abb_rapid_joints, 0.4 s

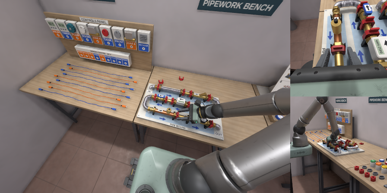R joints 52 38 35 135 42 40 31, 371 45 69, 1 77 -64, 100 -1 0, 48. Torso joints 524. Base. Camera 4 170 706, 57 16 -81, 27 -96 0
MoveAbsJ [52.1,38.1,34.8,134.7,42.5,40.1,30.8], vmax, fine, tool0;
g_MoveTo 47.6;
Set_torso [524.2];
Set_base [0.0,0.0,0.0];

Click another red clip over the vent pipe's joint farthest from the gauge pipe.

MoveAbsJ [52.9,28.7,37.0,134.4,47.0,45.0,37.4], vmax, fine, tool0;
g_MoveTo 51.6;
Set_base [0.0,0.1,0.0];
